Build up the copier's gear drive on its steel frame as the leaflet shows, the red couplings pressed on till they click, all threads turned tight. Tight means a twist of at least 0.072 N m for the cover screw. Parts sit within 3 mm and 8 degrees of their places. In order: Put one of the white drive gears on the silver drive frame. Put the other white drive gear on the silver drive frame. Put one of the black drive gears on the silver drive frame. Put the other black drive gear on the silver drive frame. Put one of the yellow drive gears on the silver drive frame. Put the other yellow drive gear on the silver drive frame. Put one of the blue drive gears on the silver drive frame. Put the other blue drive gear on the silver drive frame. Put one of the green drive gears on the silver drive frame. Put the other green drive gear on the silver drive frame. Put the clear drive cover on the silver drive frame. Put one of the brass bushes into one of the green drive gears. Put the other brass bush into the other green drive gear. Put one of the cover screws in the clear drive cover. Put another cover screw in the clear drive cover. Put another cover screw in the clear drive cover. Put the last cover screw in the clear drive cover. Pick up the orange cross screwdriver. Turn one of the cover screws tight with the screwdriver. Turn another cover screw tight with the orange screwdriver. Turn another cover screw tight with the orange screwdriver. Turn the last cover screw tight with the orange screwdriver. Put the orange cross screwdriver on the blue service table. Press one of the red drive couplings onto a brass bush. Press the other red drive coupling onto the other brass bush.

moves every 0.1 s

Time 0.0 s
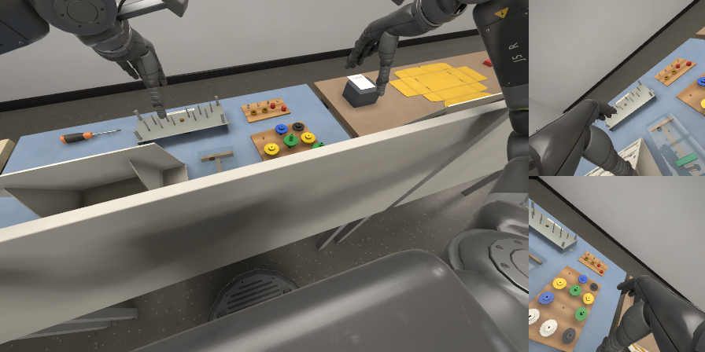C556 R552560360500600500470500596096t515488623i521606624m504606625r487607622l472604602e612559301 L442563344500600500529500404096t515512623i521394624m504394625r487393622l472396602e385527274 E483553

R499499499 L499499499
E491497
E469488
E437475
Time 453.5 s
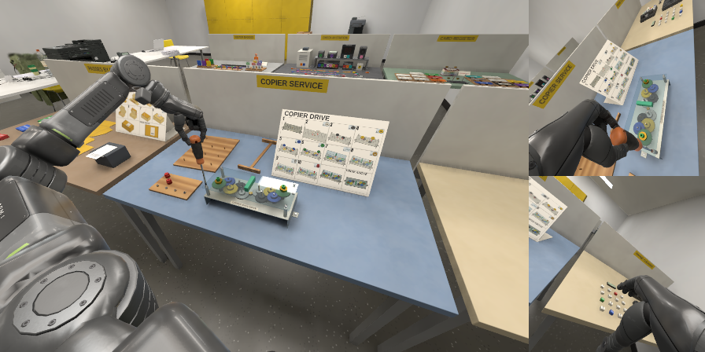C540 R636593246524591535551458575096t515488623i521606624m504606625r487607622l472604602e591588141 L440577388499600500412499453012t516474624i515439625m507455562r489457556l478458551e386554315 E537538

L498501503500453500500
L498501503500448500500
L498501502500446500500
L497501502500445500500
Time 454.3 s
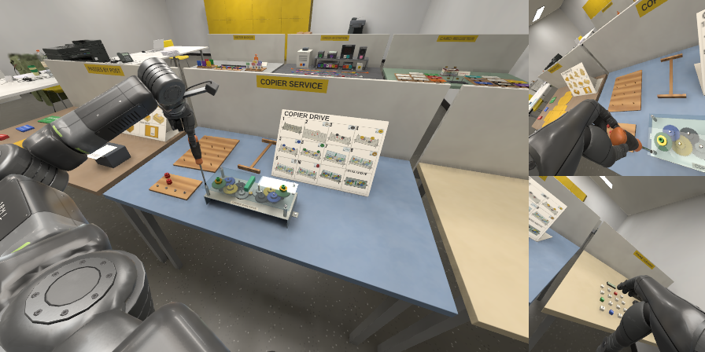C540 R636593247524591535551458575096t515488623i521606624m504606625r487607622l472604602e591588141 L437577389501600500528500404012t516474624i515439625m507455562r489457556l478458551e387554316 E537538

L503502500499549500500
L504501500500557500500
L504502500500556500500
L505502500500556500500
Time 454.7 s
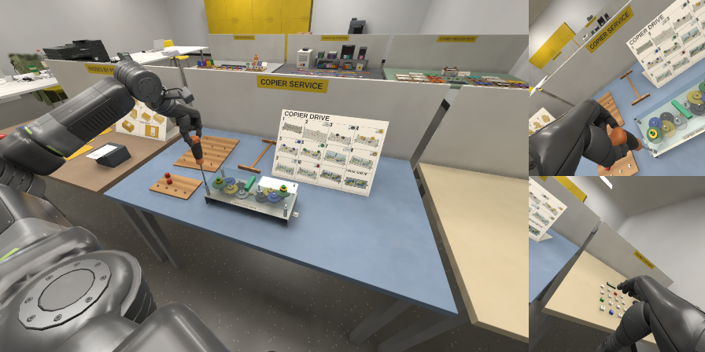C540 R636593247524590535551457575096t515488623i521606624m504606625r487607622l472604602e591588142 L439577389499600500458499409012t516474624i515439625m507455562r489457556l478458551e383553310 E537538

L505501499500556499500t499492498
L504501498500558499500t499490498i502510498
L504501498500556499500
L503501499500537499500
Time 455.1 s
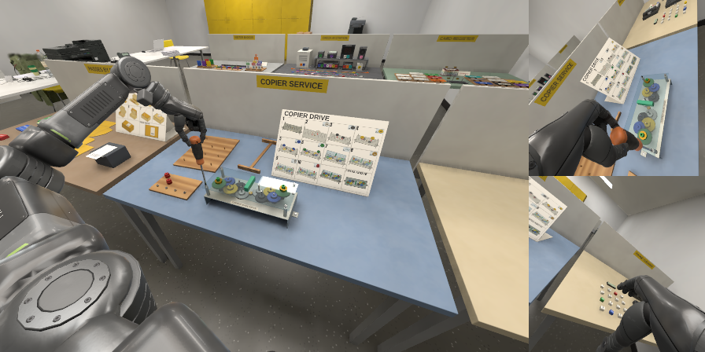C540 R636593247524591535551458575096t515488623i521606624m504606625r487607622l472604602e591588142 L440577388499600500407499464012t518473624i516438626m507455562r489457556l478458551e387555317 E537538

L502501499500516499500t497491498i502511497
hold
hold
Lt495491498
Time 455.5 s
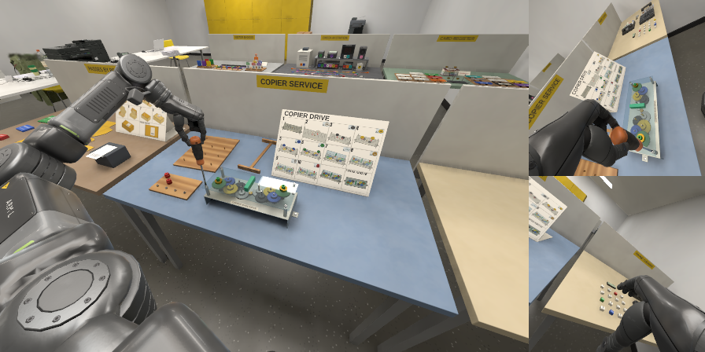C540 R636593247524591535551457575096t515488623i521606624m504606625r487607622l472604602e591588142 L440577387500600500403500477012t518473624i516438626m507455562r489457556l478458551e389555319 E537538

L501501502499497500500
L501501503499490500500
L501500503500485500500
L500500502500483500500
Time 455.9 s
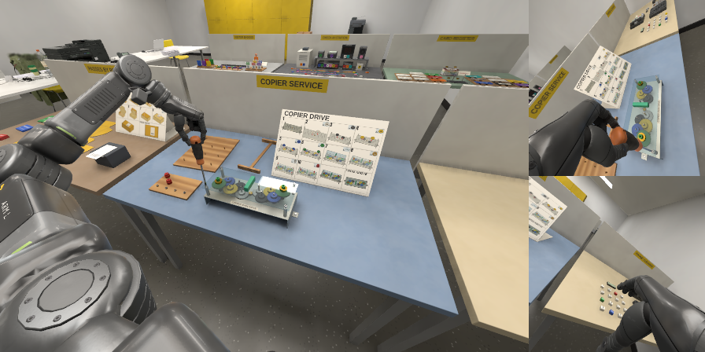C540 R636593246524591535551458575096t515488623i521606624m504606625r487607622l472604602e591588141 L440577388499600500406499465012t516474624i516438626m507455562r489457556l478458551e387554317 E537538

L500499501500485499500
L500498501500489500500
L501498502500492500500
L501498502500492500500
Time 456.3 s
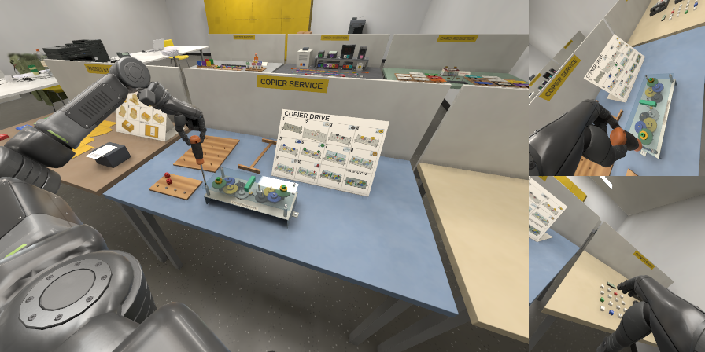C540 R636593246524591535551458575096t515488623i521606624m504606625r487607622l472604602e591588141 L440577388500600500414500449012t513474624i516439626m507455562r489457556l478458551e385554314 E537538

L501498501500492500500
L501498501500492500500t502490497
L501499501500494500500
hold
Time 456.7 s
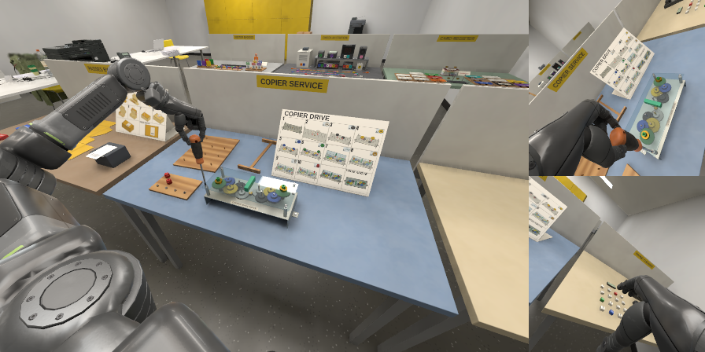C540 R636593246524591535551458575096t515488623i521606624m504606625r487607622l472604602e591588141 L439577388500600500420500440012t513474624i516439626m507455562r489457556l478458551e384553313 E537538

Lt503490498
hold
hold
L501498500
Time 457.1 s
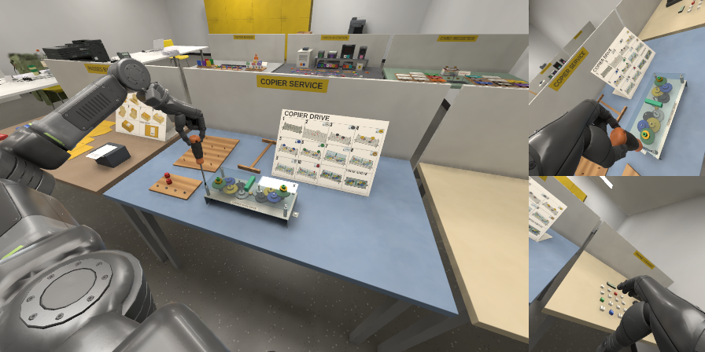C540 R636593246524591535551458575096t515488623i521606624m504606625r487607622l472604602e591588141 L439577388500600500420500440012t514474624i516439626m507455562r489457556l478458551e384553312 E537538

L501496500
L501493501500498500500
L502491502500496500500
L502490503500493500500
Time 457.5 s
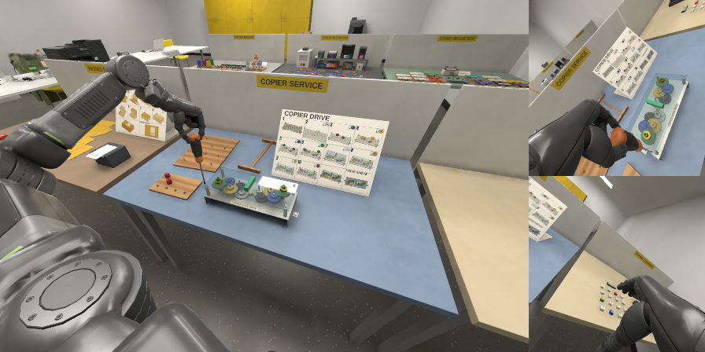C540 R636593246524591535551458575096t515488623i521606624m504606625r487607622l472604602e591588141 L439574389500600500422500438012t514474624i516439626m507455562r489457556l478458551e385553313 E537538

L503490504500490500500
L503492506500487500500
L503495507500484501500
L503497508500482501500
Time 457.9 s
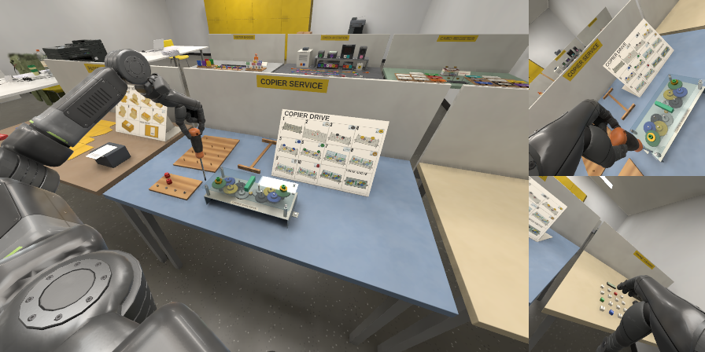C540 R636593246524591535551458575096t515488623i521606624m504606625r487607622l472604602e591588141 L440571391500600500434500425012t514474624i516439626m507455562r489457556l478458551e385554314 E537538

L503498508500481500500
L503499508500480500500t503490498
L503499507500480500500
L503498508500481500500
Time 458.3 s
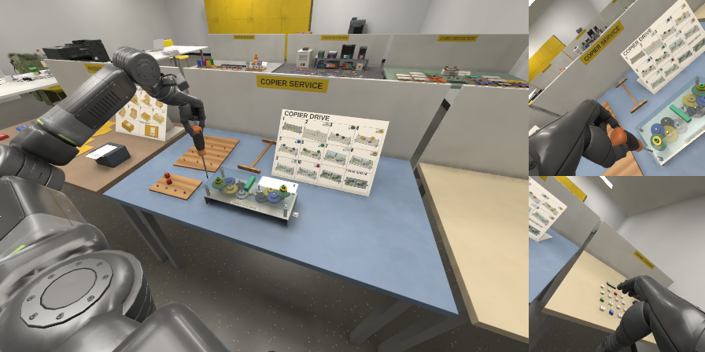C540 R636593246524591535551458575096t515488623i521606624m504606625r487607622l472604602e591588141 L441571394500600500457500410012t516474624i516439626m507455562r489457556l478458551e387554316 E537538

L503498508500481500500
L503499508500480501500
L503499508500481501500
L503499508500481500500
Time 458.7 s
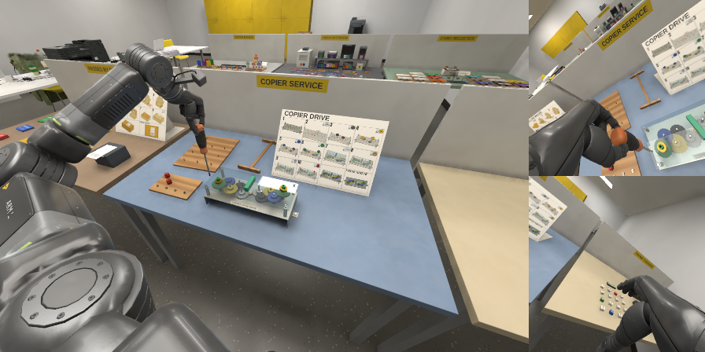C540 R636593246524591535551458575096t515488623i521606624m504606625r487607622l472604602e591588141 L441571397500600500483500401012t516474624i516439626m507455562r489457556l478458551e390555320 E537538

L503498508500481500500
L503498507500480501500e512501514
L503498507500480501500e513500514
L503499508500481500500e513500514
